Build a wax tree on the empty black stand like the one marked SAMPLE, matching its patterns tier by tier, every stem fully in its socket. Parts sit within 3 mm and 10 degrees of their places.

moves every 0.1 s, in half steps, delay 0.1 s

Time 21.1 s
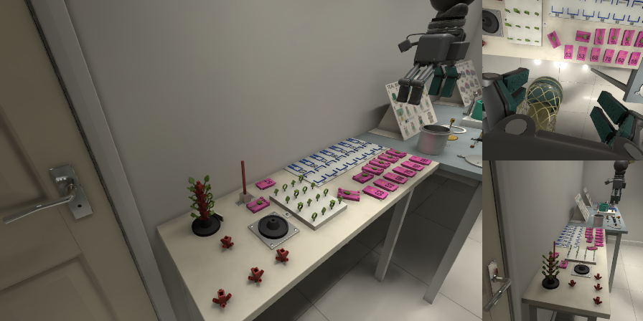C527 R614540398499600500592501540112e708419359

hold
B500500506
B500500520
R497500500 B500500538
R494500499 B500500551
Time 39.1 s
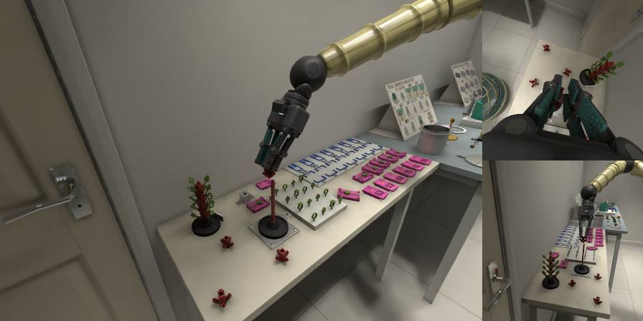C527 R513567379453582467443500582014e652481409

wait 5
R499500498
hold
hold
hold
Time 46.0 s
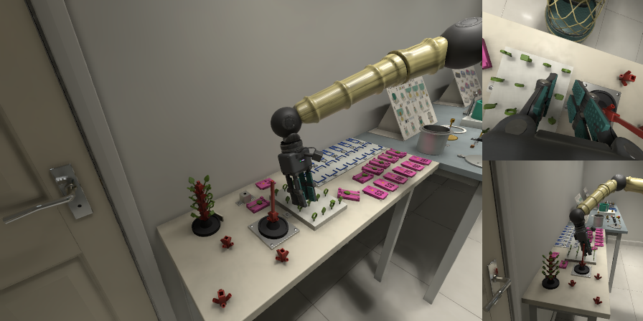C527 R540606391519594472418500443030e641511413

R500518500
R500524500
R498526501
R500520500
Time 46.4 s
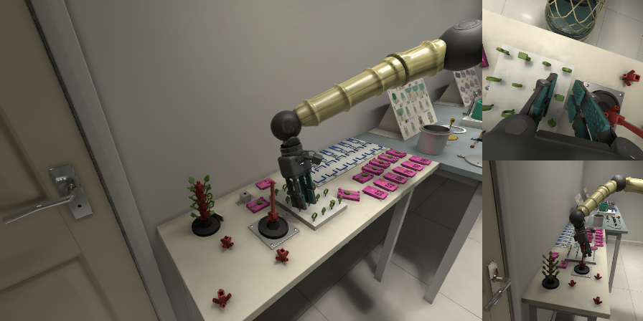C527 R540609391519594472418500443030e641513413

R499512498
R499506498
R500502500500500500470
hold
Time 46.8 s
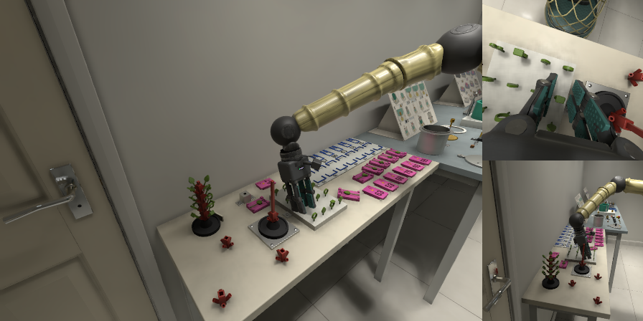C527 R540613391520594472418500443030e640514412

hold
hold
hold
R499496498
R500488500
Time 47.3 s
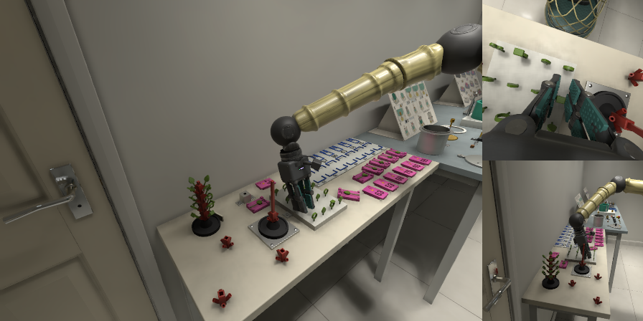C527 R540613391520594472418500443019e640514412

R500468500e507490503
R499448496501500502500
R499430478511498509500
R496422456524498517500e521416495
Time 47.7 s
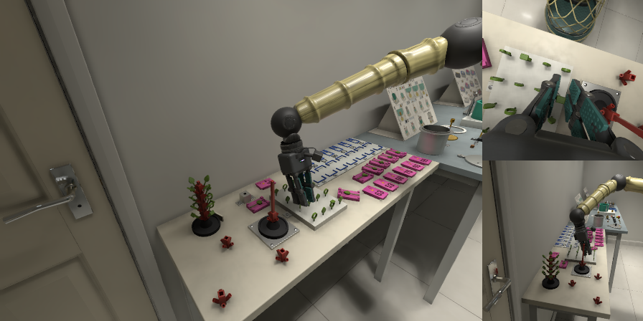C527 R540605390518595473418500443019e641511413

R490436428544500530500e514400485
R481464408558502540500e491392470
R466498408559500541500e449410453
R453524421551498537500e419442445
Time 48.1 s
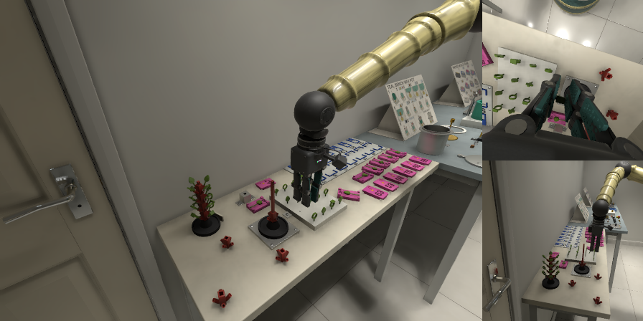C527 R537593374495599509418501443019e643490409

R453538455531498522500e426486459
R462540488513500511500e450516479
R477528506
R489514505
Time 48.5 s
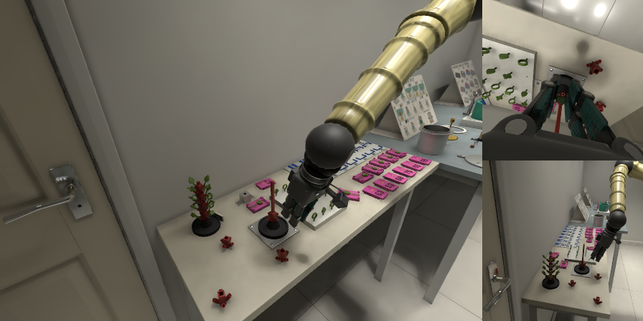C527 R528602367481594528418500443019e628485400

R494504502
hold
hold
hold
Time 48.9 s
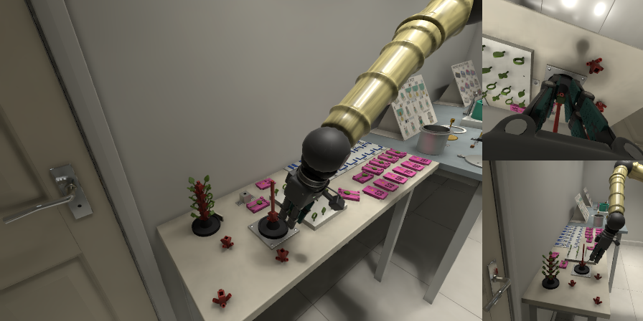C527 R527602367481594528418500443019e627486400

hold
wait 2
R499500498
R496502498
R492504496
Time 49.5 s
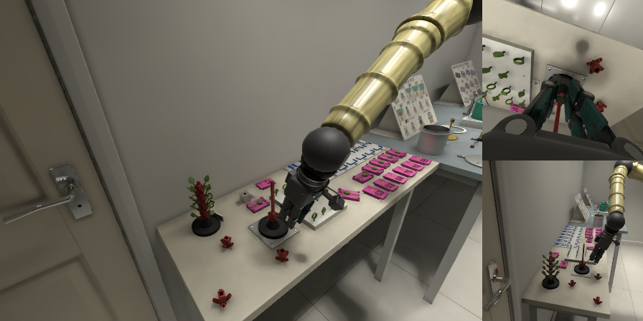C527 R527602367481594528418500443019e627486400

R490506497501498502500
R493506500
R494504502500500503500
R495506503
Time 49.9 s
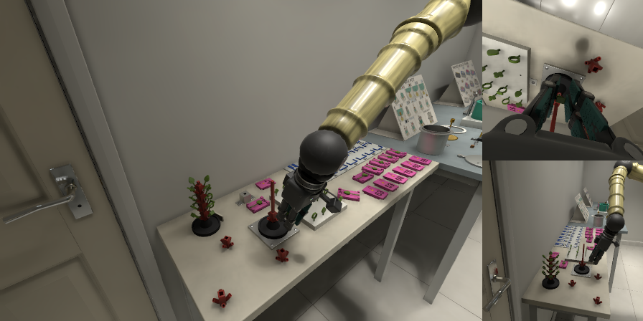C527 R525603367480594528418500442019e626487400

R495510506500500500500
R493512507
R493510507
R496508505e501512504
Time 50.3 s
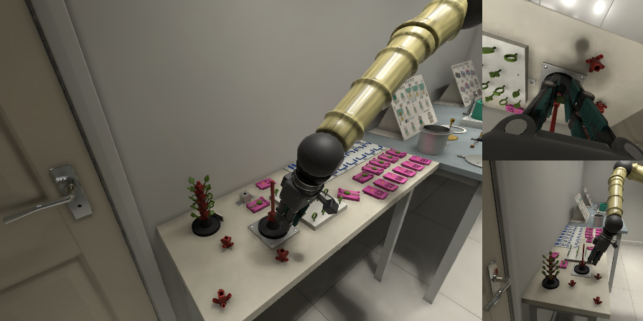C527 R524605368479594528418499442019e625488400

hold
R500502500
hold
hold
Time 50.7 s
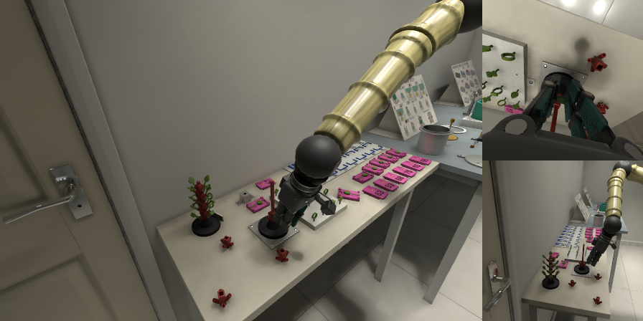C527 R523607369479594528418499442019e625490400

hold
hold
R500500500500500500511
hold
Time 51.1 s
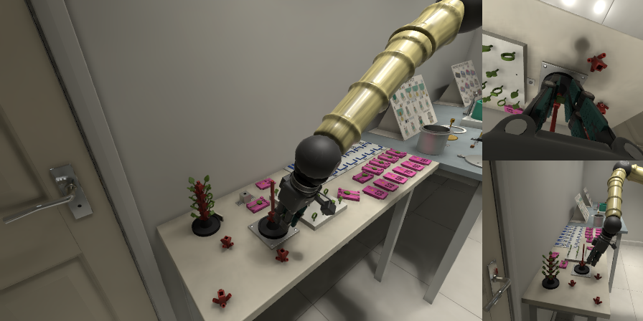C527 R523607369479594528418499442019e625490400

hold
hold
R500498500
R502496499
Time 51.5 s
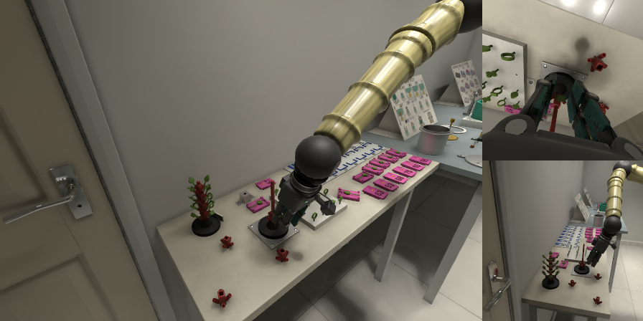C527 R523607369479594528418499442030e625490400

R502492496
R506484491
R508474487
R513464483e512478499
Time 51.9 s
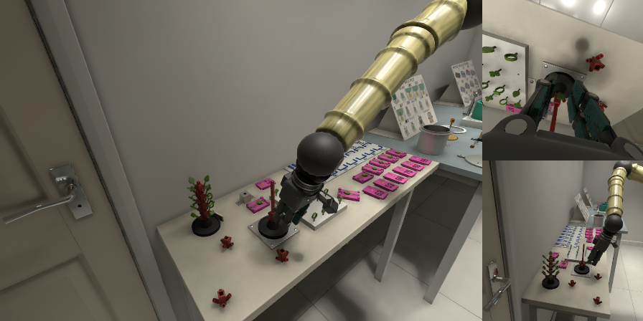C527 R524604367479594528418499442030e625488400

R518460487499510498500e516476501
R526460496495524496500e516476501
R535464507489546495500e516482501
R540470515484572494500e519490506
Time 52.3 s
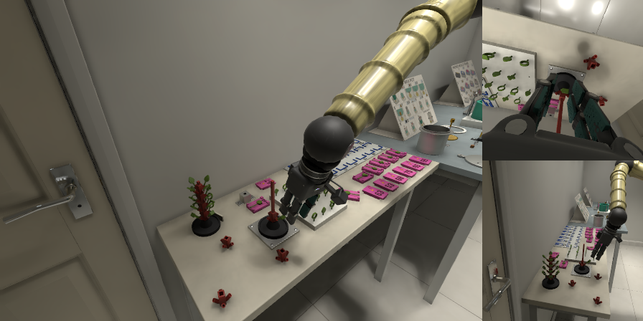C527 R529595366484595528412499453030e628483400

R542478521479590495500e524500513
R541484527478598496500e534506520
R541488530478600501500e545510525
R539490531479598505500e555510529
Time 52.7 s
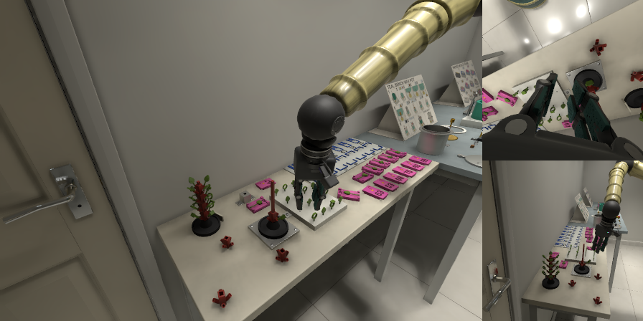C527 R538591370502599517402499519030e634482403

R539494534480598510500e567508531
R538498536482600513500e575504530
R538502536484600516500e577500526
R536504536490598520500e580494522
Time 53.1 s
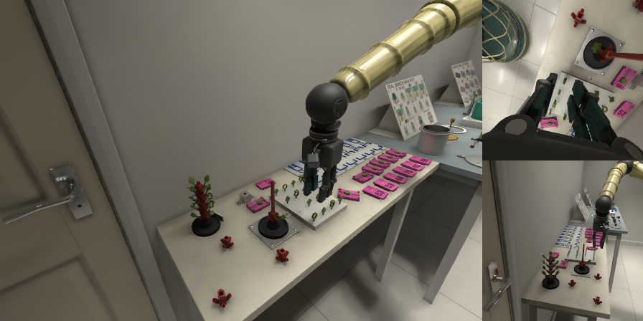C527 R547590378500600501442499582030e649483409

R533506536494594519500e573490516
R530508535497590520500e561486510
R529510533500586520500e550482504
R527514530504580519500e533478498
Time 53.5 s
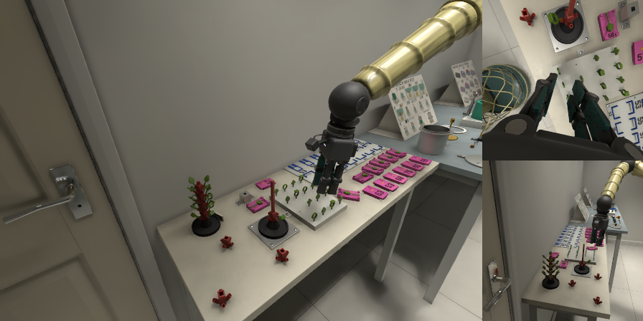C527 R554591386485599502510500600030e664481413

R524514527506576515500e519480496
R523516528508574514500e513496501
R523524528509572513500e503514505
R520530525511564512500e495518506
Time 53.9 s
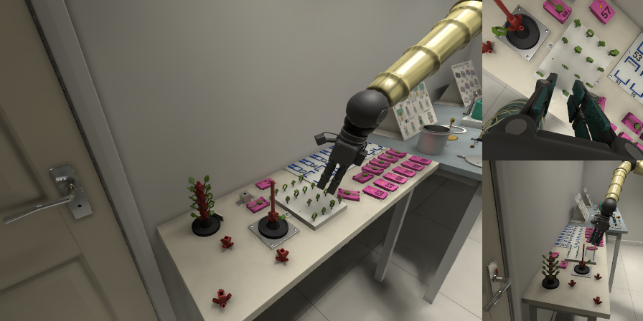C527 R559595392478596518563500578030e670478413

R516538518507544507500
R513540511504522502500
R505532504503508500500
R503524500
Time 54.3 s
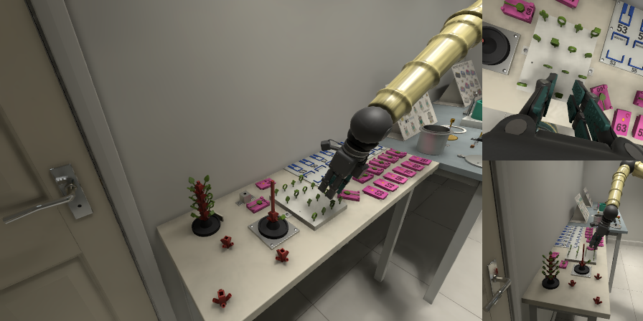C527 R563603396480594528582500558030e668483414

R500514500
hold
R499500498
hold
R500500500
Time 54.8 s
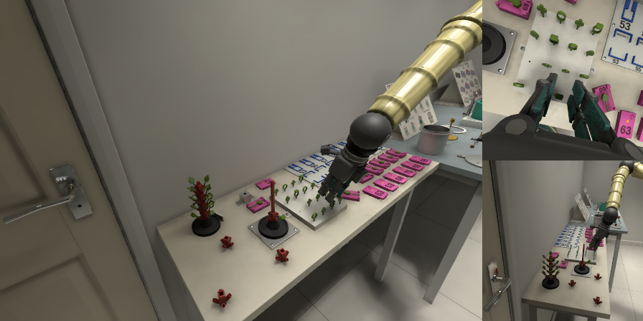C527 R563606396480594528582500557030e666484414

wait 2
R500508497
R500518497
R499526498e495522506
R499526498
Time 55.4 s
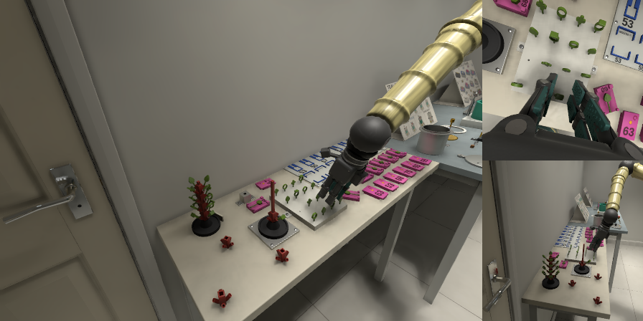C527 R563609396480594528582500557030e666486414

R502522499
R502512499
R499506498
R499502498500500500470
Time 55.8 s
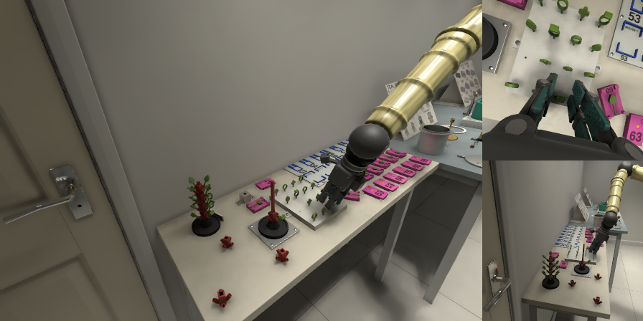C527 R563613395480594528582500557030e665489415

hold
hold
hold
hold
R500496500
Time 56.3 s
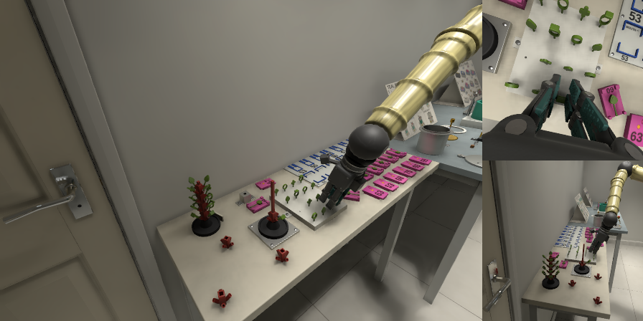C527 R563613395480594528582500557019e664489415

R500488500
R500466500
R497444495
R477426482496494498500e505458487
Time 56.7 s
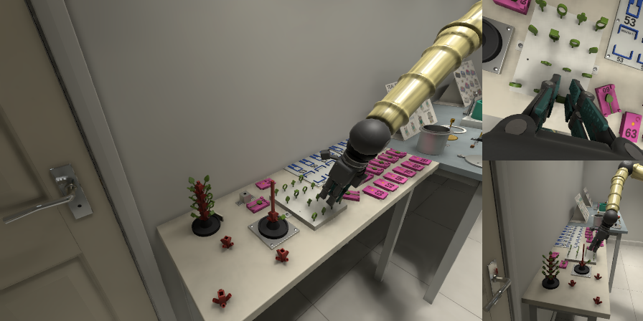C527 R563608396480594528582500557019e666487415

R457418467494482495500e486452480
R439434453488462487500e454438467
R430454444484446482500
R424468439483436476500
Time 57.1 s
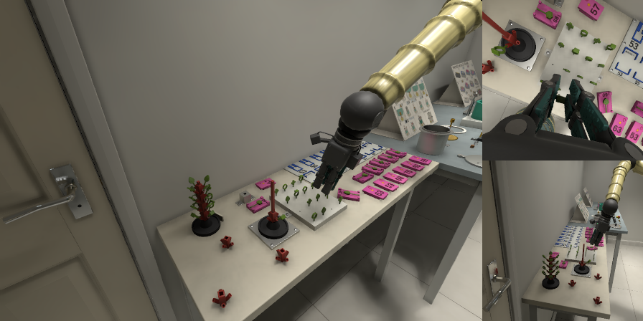C527 R553593387482597518568499573019e662475410

R424476439483430473500e420530488
R421482438485428472500e405544484
R414490439491424467500e381544467
R405494436496416464500e353546446
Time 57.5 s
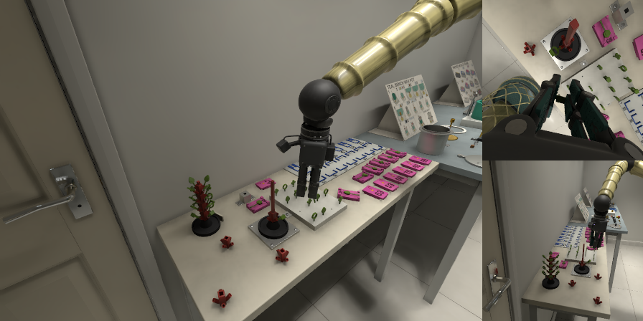C527 R533587373502600500514499599019e637481404

R399504442500416463500e343542425
R400514453507420465500e347538410
R404530473512432472500e362544407
R409548494512446479500e388552416
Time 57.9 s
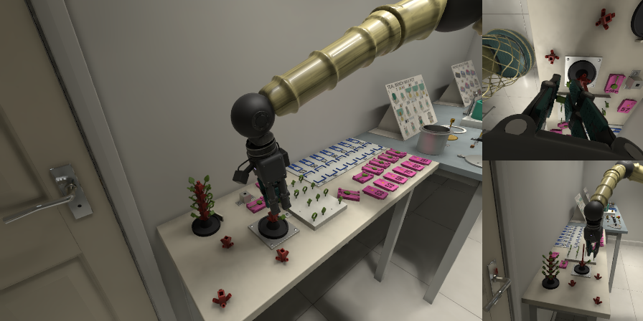C527 R514589363524597508461501592019e611488391

R435556512509466489500e426554445
R474554529506486498500e471542484
R499540530504496502500
R507520520
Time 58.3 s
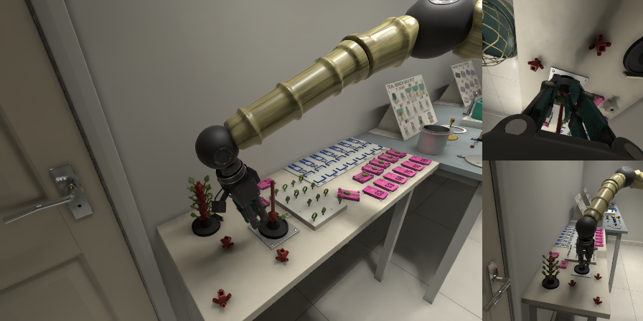C527 R503600367529594518443501582019e594500379

R503508508
R502504503
hold
hold
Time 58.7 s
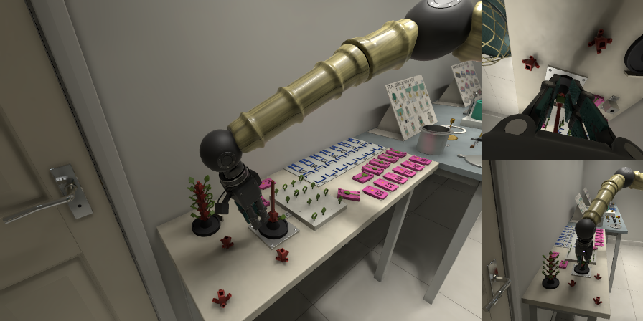C527 R504602368528594519443500582019e595501380

hold
hold
hold
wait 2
R498500501
